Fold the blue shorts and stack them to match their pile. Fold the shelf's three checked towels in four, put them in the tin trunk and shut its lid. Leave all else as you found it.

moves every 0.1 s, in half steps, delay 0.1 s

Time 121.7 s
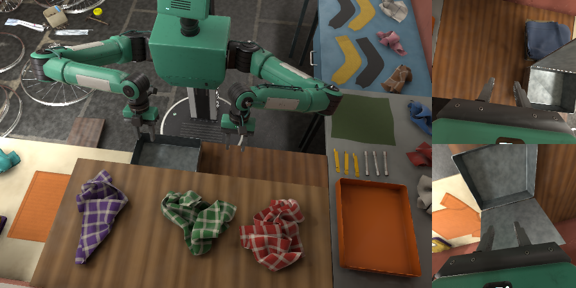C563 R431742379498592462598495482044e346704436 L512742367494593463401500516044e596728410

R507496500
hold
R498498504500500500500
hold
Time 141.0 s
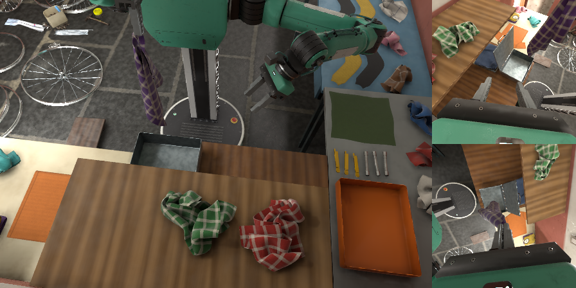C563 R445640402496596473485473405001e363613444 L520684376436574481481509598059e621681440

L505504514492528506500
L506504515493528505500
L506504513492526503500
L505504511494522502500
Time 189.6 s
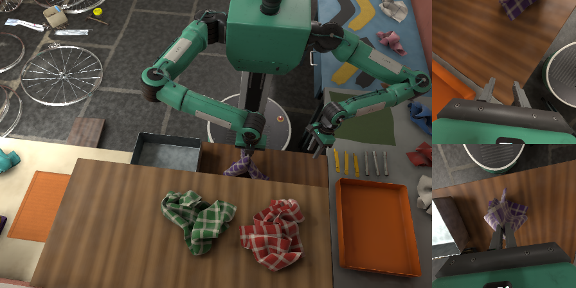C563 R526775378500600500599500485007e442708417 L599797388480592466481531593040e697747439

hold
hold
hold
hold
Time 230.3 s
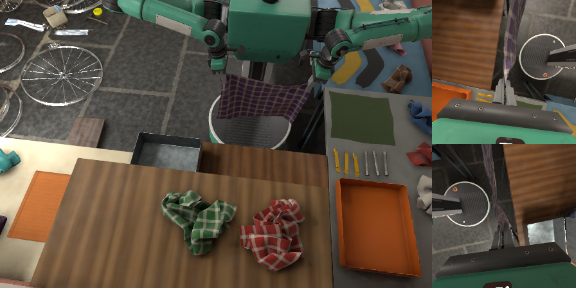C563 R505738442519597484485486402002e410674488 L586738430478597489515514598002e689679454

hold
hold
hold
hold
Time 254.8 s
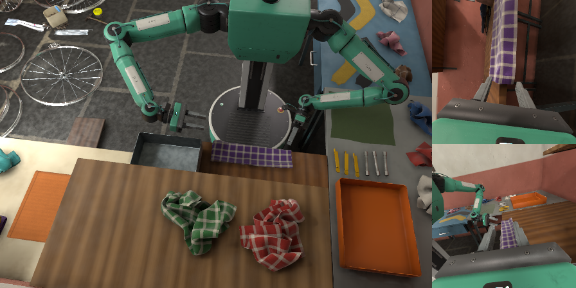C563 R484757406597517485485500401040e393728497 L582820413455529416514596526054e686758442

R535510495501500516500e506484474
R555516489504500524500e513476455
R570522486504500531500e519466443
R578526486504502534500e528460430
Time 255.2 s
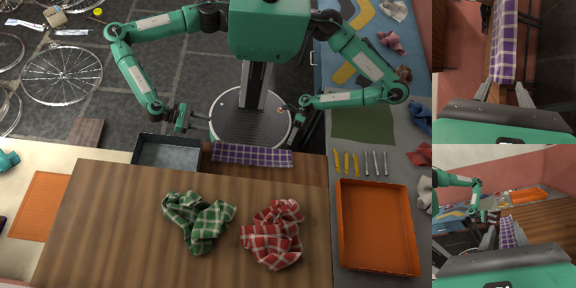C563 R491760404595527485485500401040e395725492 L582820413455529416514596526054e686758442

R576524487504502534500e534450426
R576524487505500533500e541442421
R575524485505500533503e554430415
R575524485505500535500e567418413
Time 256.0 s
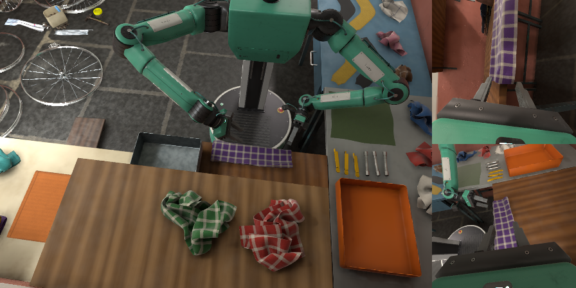C563 R523771397571570489485500401040e418697458 L582820413455529416514596526054e686758442

R573536487505500528500e629440429
R574540488504500527500e633452436
R574540488502500528500e637460445
R573540487502500528500
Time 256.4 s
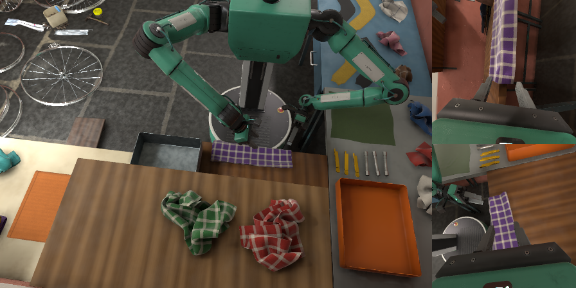C563 R538780394554584492485501401043e444683443 L582820413455529416514596526054e686758442

R571540488503500529500
R571538488505500528500
R573538489504500527500
R571538490504502527500e621530476
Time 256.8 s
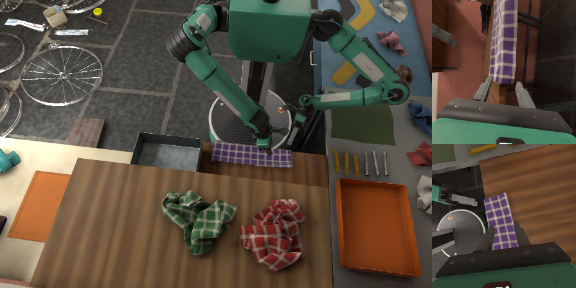C563 R554789390534594495485500401043e474679434 L583820413455529416513596526054e686758442

R570538489502500528500e602550476
R567540488504500527500e588572474
R563544489502500525500e578584476
R546550493502500521500e560586481
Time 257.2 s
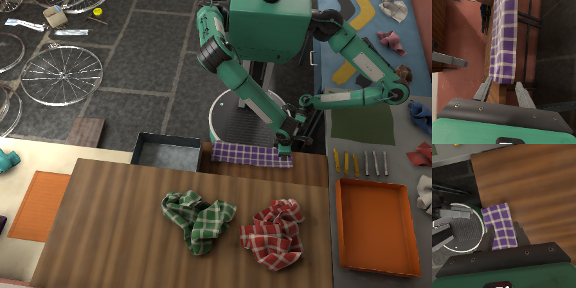C563 R569798387514599498485501401043e497689428 L583820413455529416514596526054e686758442

R529554500500500514500e536586482
R514546500500502510500e520574486
R507532500500502507500e512556492
R503516501e507534495
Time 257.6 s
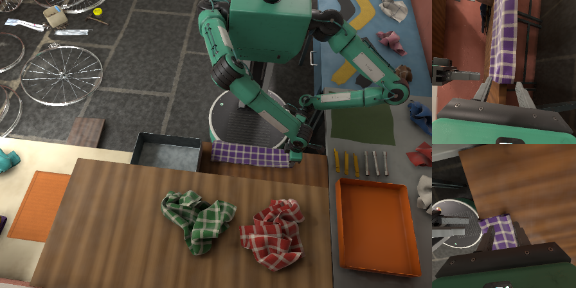C563 R577809385502600500484500401043e506706425 L583820413455529416514596526054e686758442

R501502502
hold
hold
hold
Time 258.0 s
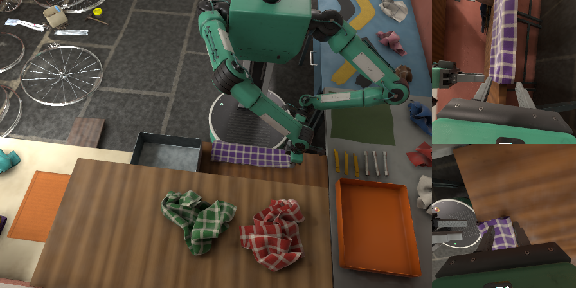C563 R578811385500600500484500401043e507709424 L583820413455529416514596526054e686758442

hold
R497498502
R496498501
hold
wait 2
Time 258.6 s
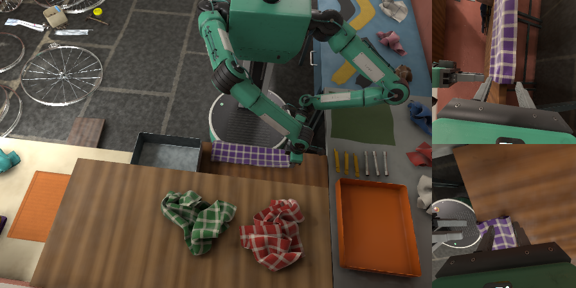C563 R577811385500600500484500401043e507709424 L583820413455529416514596526054e686758442

R498504501
R498508501e497524495
R499514498e495536493
R497518495e494538495
R496522498e498532497
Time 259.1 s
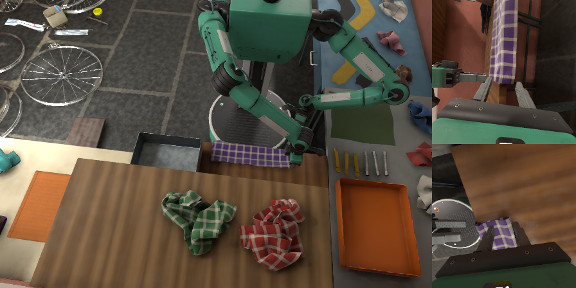C563 R578813385500600500484500401043e506713423 L583820413455529416514596526054e686758442

R498516501e498530497
R501512504e496528498
R499508503e496526498
hold
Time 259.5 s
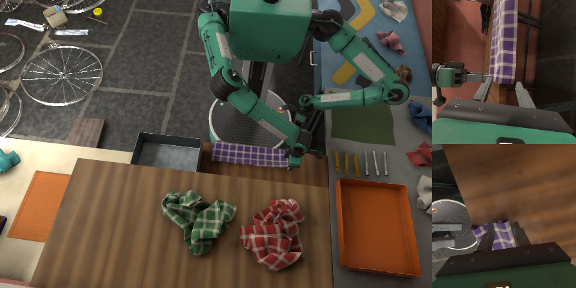C563 R577817384500600500484500401043e504718423 L583820413455529416514596526054e686758442

R498498501
hold
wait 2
R498502501
hold
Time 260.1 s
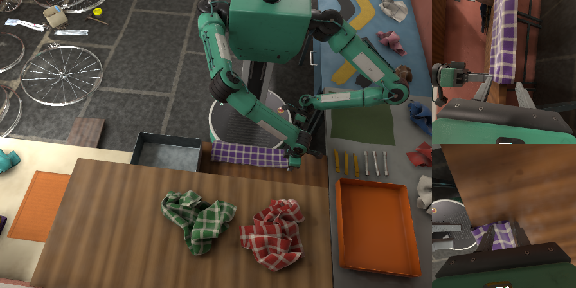C563 R577817384500600500484500401043e504720423 L583820413455529416514596526054e686758442

R498504504
hold
R499502503
R498502501500500500489
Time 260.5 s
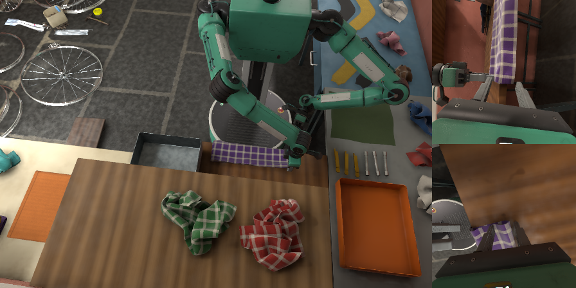C563 R577818384500600500484500401043e504720423 L583820413455529416514596526054e686758442

hold
hold
hold
R499500503
R499502503
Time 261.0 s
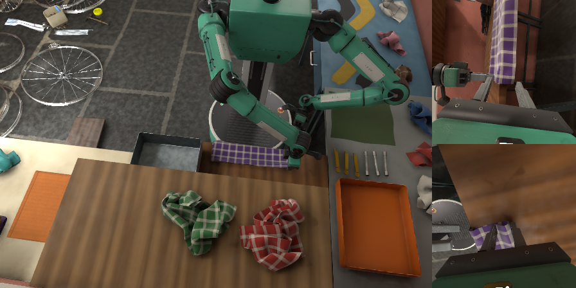C563 R577819384500600500484500401032e504721423 L583820413455529416514596526054e686758442

R498502501
R498502501
R498504501500500500497
R498502501500500500509
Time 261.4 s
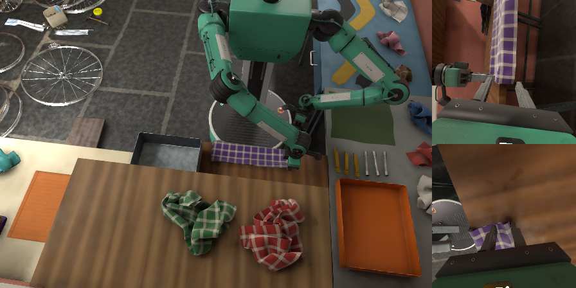C563 R577820384500600500484500401032e504721423 L583820413455529416514596526054e686758442

hold
hold
R499502503497500499490
hold
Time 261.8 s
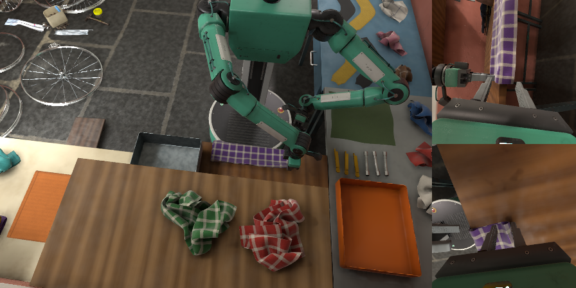C563 R577820384500600501484501401031e504722423 L583820413455529416514596526054e686758442

hold
hold
R498502501500500500490
hold
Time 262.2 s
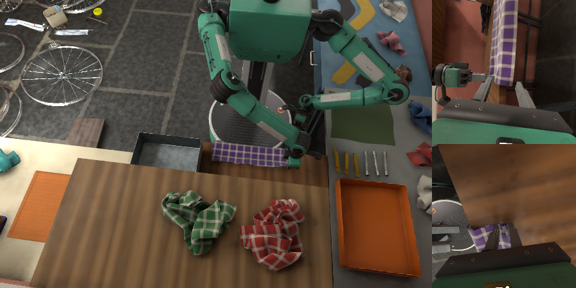C563 R577820384500600500484500401021e504721423 L582820413455529416514596526054e686758442

R498502501500500500497
hold
R497502502498500501495
hold
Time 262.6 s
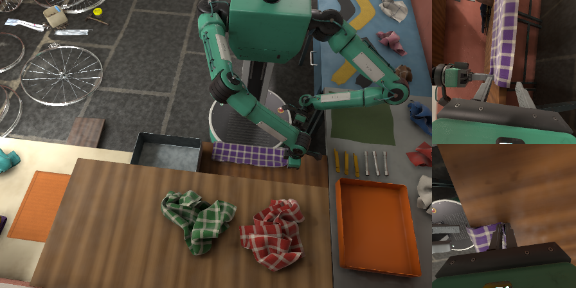C563 R577820384500600500484500401008e504722423 L583820413455529416514596526054e686758442

hold
hold
hold
hold
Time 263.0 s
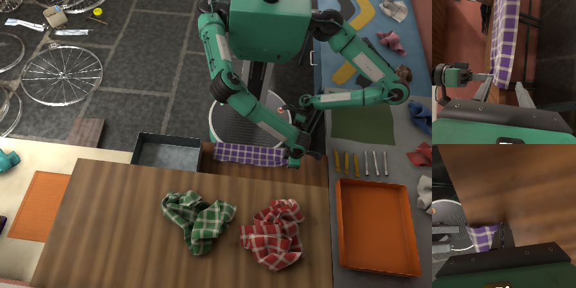C563 R577820384500600500484500401003e504721423 L583820413455529416514596526054e686758442

hold
hold
hold
hold
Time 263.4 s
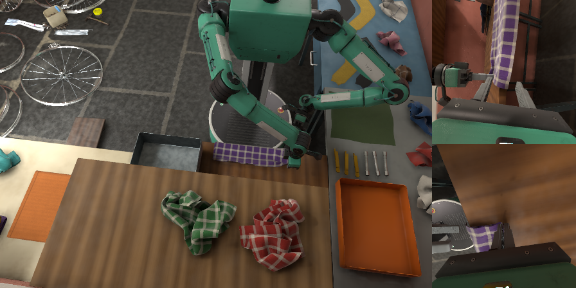C563 R577820384500600500484500401003e504721423 L583820413455529416514596526054e686758442

R499502506 L499502498
R498502508e496518498 L497508495500498500496
R500502510e494516499 L496512491
R499502513 L495514486
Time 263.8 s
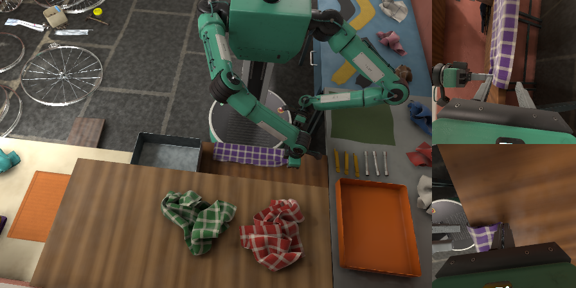C563 R577820385500600499484499401003e504722422 L582821413455529415513596526050e685759442

R499502513 L498512482
R501502512 L495508482
R498502508 L494504480
L491500480
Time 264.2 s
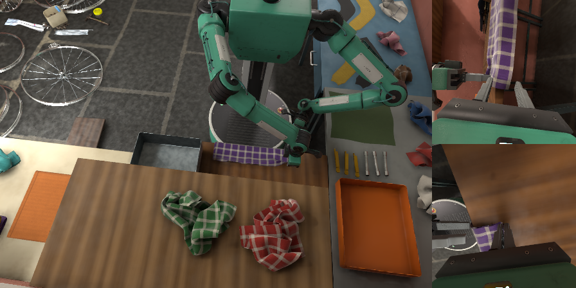C563 R578820386500600499484499401003e503722422 L582824409455529415513596526050e684760440

R498502504 L492500481
L494502485
L497500488
L497498492
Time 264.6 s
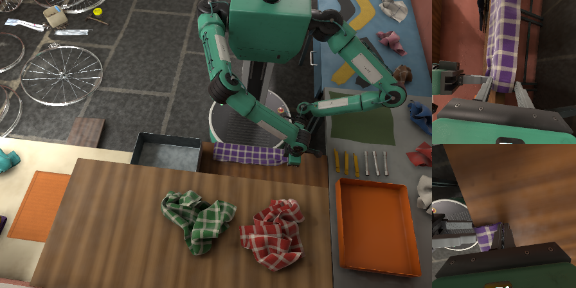C563 R578820387500600499484499401003e503722422 L580824405455529415513596526050e682760439

hold
hold
hold
L497498499502500499510
L496496498502500499512
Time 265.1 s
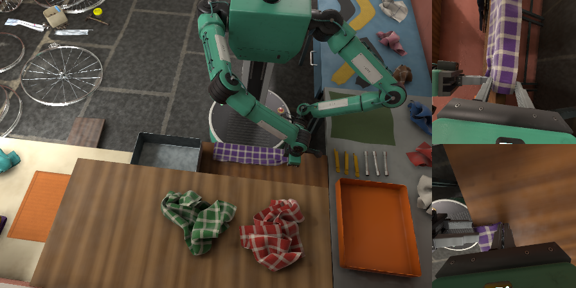C563 R578820387500600499484499401003e503722422 L580824403455529415513596526050e682760439

L493494490
L489494483
L491490487
L497488499500500500496
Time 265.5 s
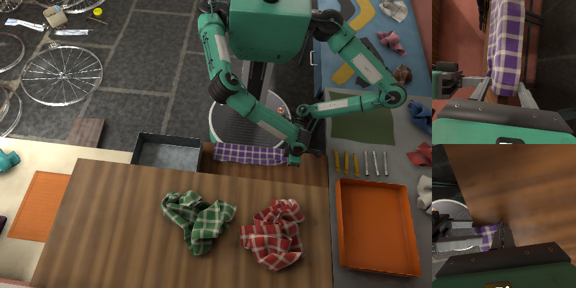C563 R578820387500600499484499401003e503722422 L579824401456530416514595526062e681759438

L503488512e504490499
L509488520497500499495
L510486522
L510484522500500500494
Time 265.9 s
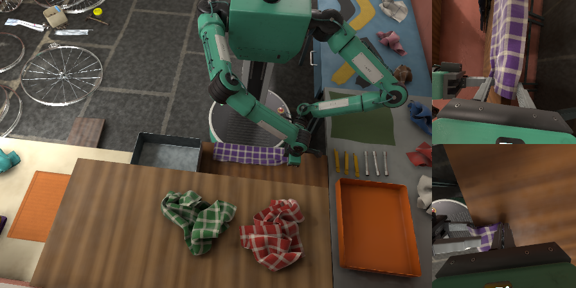C563 R578820387500600499484499401003e503722422 L579821402455529415514596526054e682758438

L508484519
L503488515
L498494504
L494500492
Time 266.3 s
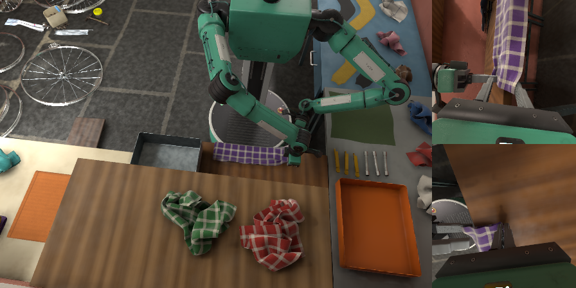C563 R578820387500600499484499401003e503722422 L581819406455529415514596526048e685756440

L493504486
L491504487500500500497
hold
L497498499
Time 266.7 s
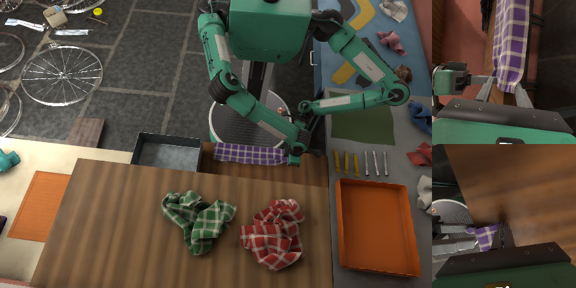C563 R578820387500600499484499401003e503722422 L580819404455529415514596526045e684757439

hold
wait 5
L498500501
hold
hold
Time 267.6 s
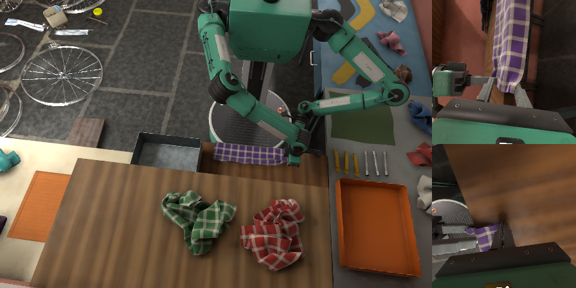C563 R578820387500600499484499401003e503722422 L580820403455529415514596526045e684757439

hold
L500492507
L502486511
L505482514494494502500
L505482514489488505497e493518500
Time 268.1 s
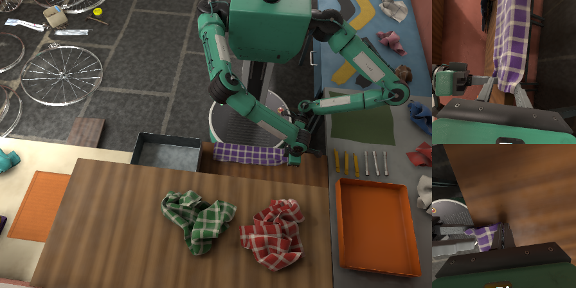C563 R578820387500600499484499401003e503722422 L580818404455530416513596526045e684757439

L503480515483484507500e483530497
L503478512481482508496e479534497
L501478509481484508500e482530498
L499480503485490506496
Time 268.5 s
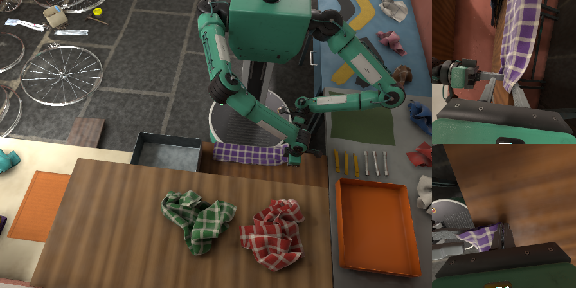C563 R578820387500600499484499401003e503722422 L581814407464518409507598517038e682762439

L497488492491494501500
L495496486497498499496
L494502480
L494504480
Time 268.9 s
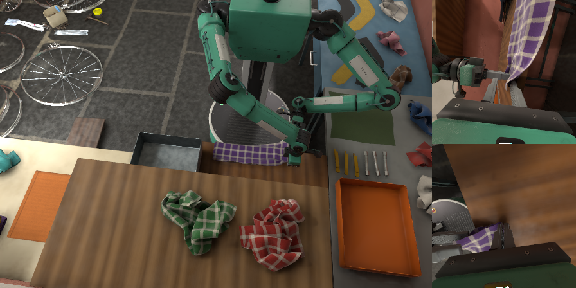C563 R578820387500600499484499401003e503722422 L581812405468511406504599510030e679765439

L494502487
hold
hold
hold
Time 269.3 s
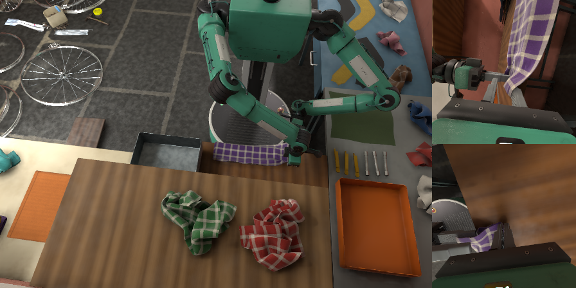C563 R578820387500600499484499401003e503722422 L580813402468511406504599510030e679765438

hold
hold
hold
hold
